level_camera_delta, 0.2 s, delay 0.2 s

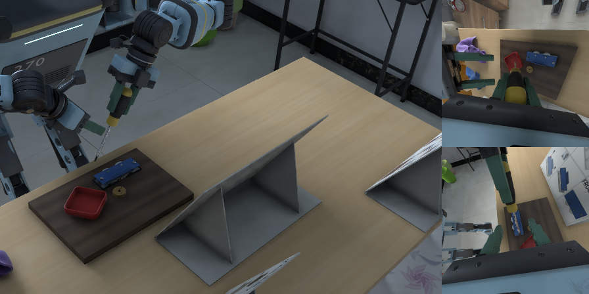R -233 881 1146, 50 72 49, 70 0 -71, 55. L -177 872 1203, -36 86 -36, 71 50 49, 29. Base. Camera 1895, 5 63 78, 100 -8 0

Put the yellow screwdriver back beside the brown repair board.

R516479514500500500500 L514513510485496519471 B500500500
